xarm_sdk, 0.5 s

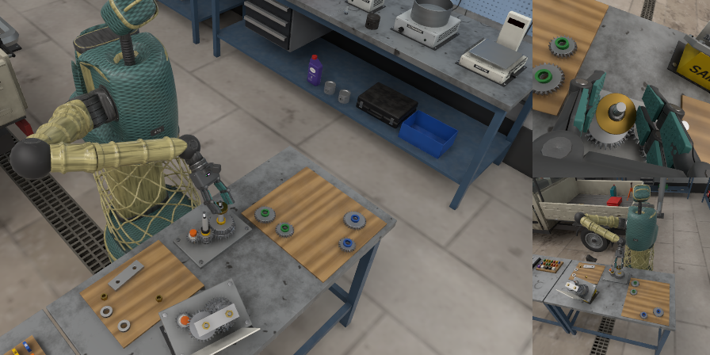R 692 -34 167, 70 9 -71, 12 -99 -1, 50. Base. Camera 1598 -658 1455, -51 47 -72, 64 77 5
arm.set_servo_cartesian([692.1, -33.8, 167.3, -179.3, -44.7, 6.5])
arm.set_gripper_position(380)
base.move(0.0, 0.0, 0.0)

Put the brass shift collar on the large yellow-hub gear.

arm.set_servo_cartesian([691.7, -33.8, 108.4, -179.3, -44.7, 6.5])
arm.set_gripper_position(298)
base.move(0.1, 0.0, 0.0)
